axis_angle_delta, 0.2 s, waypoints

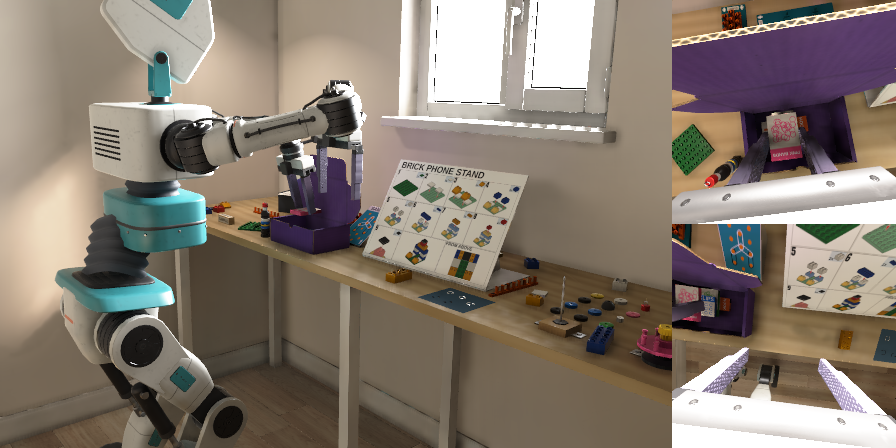R 466 -207 199, 0 0 -100, 0 -100 0, 128. L 537 39 108, 26 0 -97, 1 -100 0, 54. Base. Camera -599 -1511 480, 62 76 -21, 78 -63 1

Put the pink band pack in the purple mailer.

right position: 0.0 0.0 0.0
left position: 0.0 0.0 -1.2; rotation: -0.96 -0.28 -0.05 0.1; gripper: 5.1
base: 0.0 0.0 0.0
